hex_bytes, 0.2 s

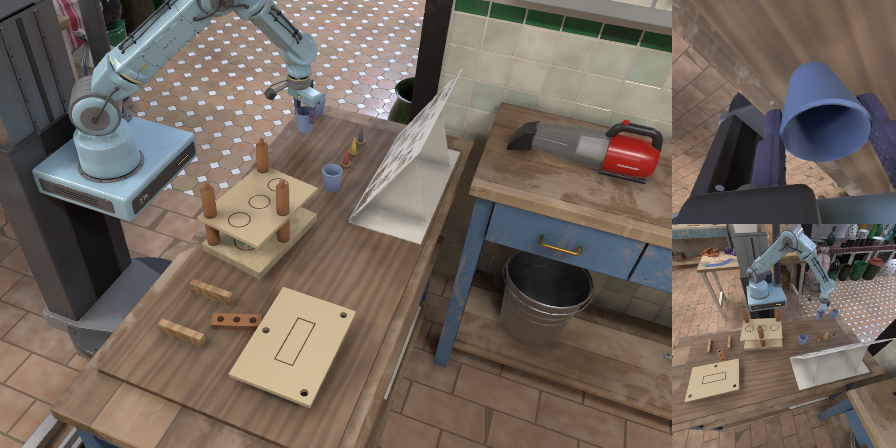R -70 953 1507, 0 100 0, 71 0 -71, 50. Base. Camera 1049, 3 68 73, 100 -4 0

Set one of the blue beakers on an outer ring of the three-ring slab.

6B59B472E8008039316B8800800800
